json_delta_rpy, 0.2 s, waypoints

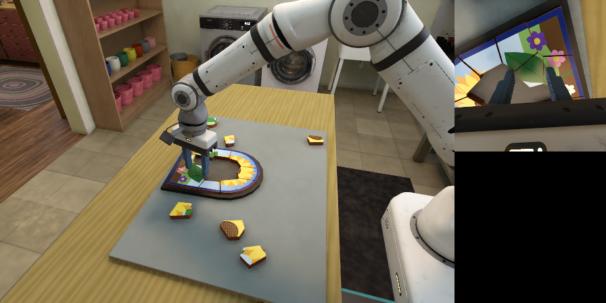R 672 -31 43, 0 0 -100, 96 -27 0, 47. Camera 423 511 539, 23 -77 -60, -96 -28 -1

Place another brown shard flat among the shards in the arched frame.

{"arm": {"position": {"x": 1.3, "y": -11.5, "z": 10.5}, "rotation": {"roll": -0.1, "pitch": 0.0, "yaw": 0.7}}}
